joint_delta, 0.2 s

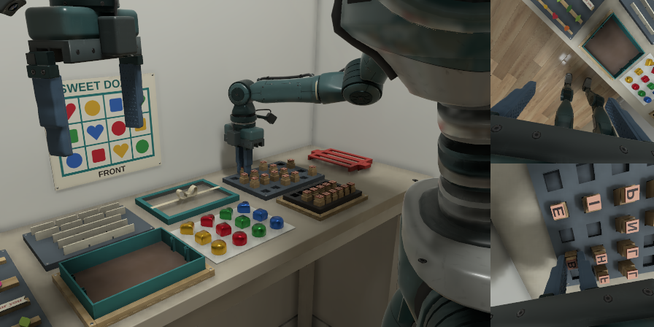R joints 23 43 -17 67 46 -85 -65, 454 -473 29, 0 0 -100, -87 49 0, 17. L joints 88 47 -83 120 -89 95 -107, 384 162 295, 0 0 -100, 0 -100 0, 110. Torso joints 508. Base. Camera 91 515 398, 32 -89 -32, -94 -34 -1

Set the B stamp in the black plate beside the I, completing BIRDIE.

R500500500501500499500483 B500500500
